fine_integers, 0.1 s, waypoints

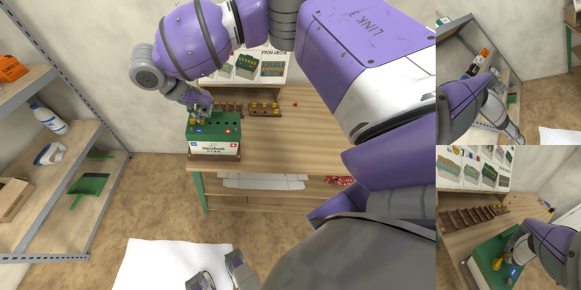R 480 -156 1020, 0 0 -100, -6 -100 0, 0, tips 7 38 123, 17 54 125, 7 45 63, -10 43 55. L 332 398 1096, 0 0 -100, -100 0 0, 96, tips 15 12 123, 21 -106 124, 4 -106 125, -13 -107 122. Base. Head -27 53. Camera 122 -34 1371, 53 -28 -80, -46 -89 0
48014,-15616,102016,31373,-953,-20,0,725,3796,12345,1715,5385,12484,677,4478,6267,-989,4312,5538,33157,39835,109591,-22219,22200,-27,9600,1505,1199,12309,2109,-10566,12424,398,-10619,12530,-1255,-10690,12154,0,0,0,-4795,9316

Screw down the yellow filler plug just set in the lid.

47817,-15559,102052,31386,-268,-19,0,1663,5079,11949,1830,4456,12085,675,4485,6266,-985,4232,5587,33072,39791,109546,-22229,22210,-11,9600,1502,1196,12309,2112,-10563,12424,398,-10617,12530,-1257,-10692,12153,-20,47,0,-4671,9173
